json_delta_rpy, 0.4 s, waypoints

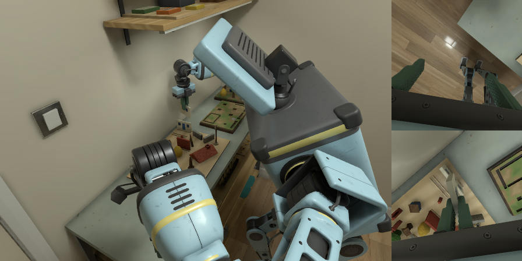R 468 -452 161, 0 -1 -100, -73 -69 1, 7. L 408 301 244, -1 0 -100, 0 -100 0, 110. Base. Camera 290 624 741, 10 -82 -56, -100 -9 -4

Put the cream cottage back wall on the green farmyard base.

{"right": {"position": {"x": -40.5, "y": -50.6, "z": -26.2}, "rotation": {"roll": 0.1, "pitch": -0.1, "yaw": -25.8}, "grip": 0.00}, "left": {"position": {"x": -0.1, "y": -0.1, "z": 0.1}}, "base": {"forward": -0.1, "left": 0.1, "turn_left": 0.0}}
